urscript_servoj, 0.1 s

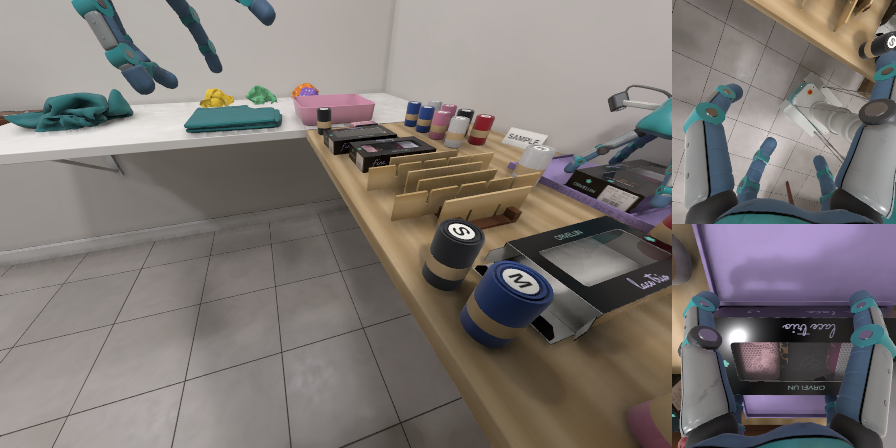R joints 82 69 -103 68 110 -64 126, 528 -487 37, 0 0 -100, -45 -89 0, 126, tips 0 -83 117, 84 0 116, 0 84 116, -84 0 117. L joints 92 65 -77 112 -73 72 -25, 431 167 199, 3 -26 -96, -1 -97 26, 106, tips 0 98 106, 63 0 123, 0 -21 123, -63 0 123. Torso joints 411. Base. Camera 163 3 215, 78 3 -62, 4 -100 0
servoj([1.4251, 1.1978, -1.7958, 1.1809, 1.9273, -1.1199, 2.2054]) # right
rq_move(0) # right
set_thumb([0.000, -0.083, 0.117]) # right
set_index([0.084, 0.000, 0.116]) # right
set_middle([0.000, 0.084, 0.116]) # right
set_ring([-0.084, 0.000, 0.117]) # right
servoj([1.6136, 1.1347, -1.3484, 1.9590, -1.2738, 1.2515, -0.4397]) # left
rq_move(40) # left
set_thumb([0.000, 0.098, 0.106]) # left
set_index([0.063, 0.000, 0.123]) # left
set_middle([0.000, -0.021, 0.123]) # left
set_ring([-0.063, 0.000, 0.123]) # left
set_torso([0.411])
set_base([0.000, 0.000, 0.0000])

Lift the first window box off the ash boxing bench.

set_thumb([0.000, -0.083, 0.116]) # right
set_index([0.084, 0.000, 0.117]) # right
set_middle([0.000, 0.084, 0.117]) # right
set_ring([-0.083, 0.000, 0.117]) # right
set_index([0.062, 0.000, 0.123]) # left
set_ring([-0.062, 0.000, 0.123]) # left
set_base([0.000, 0.000, 0.0001])
